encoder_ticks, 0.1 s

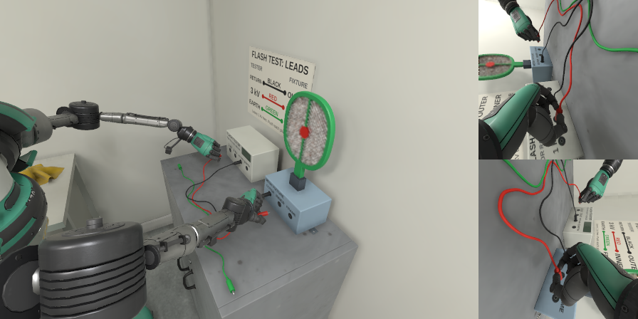R joints 110 34 -134 86 -151 3 -159, 657 -118 956, 72 -11 -68, 14 99 -1, 3, tips 19 34 107, 18 58 108, 7 45 63, -10 43 56, -22 42 51. L joints 74 56 -81 81 104 -27 -89, 660 256 959, 71 11 -69, -15 99 0, 3, tips 20 -34 107, 18 -57 108, 7 -45 62, -10 -43 56, -22 -42 51. Torso joints 300. Base. Camera 349 -562 1507, 38 75 -54, 89 -45 0
3298,2430,521,3022,329,2087,236,3,19,34,107,18,58,108,7,45,63,-10,43,56,-22,42,51,2894,2684,1124,2965,3233,1742,1040,3,20,-34,107,18,-57,108,7,-45,62,-10,-43,56,-22,-42,51,300,0,0,2048

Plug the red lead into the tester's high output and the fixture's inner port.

3295,2385,491,2951,330,1985,237,0,21,57,91,23,37,92,7,45,63,-11,43,55,-21,42,51,2861,2639,1188,2884,3337,1670,868,0,20,-56,91,24,-36,92,7,-45,63,-10,-42,56,-21,-41,52,300,0,0,2048
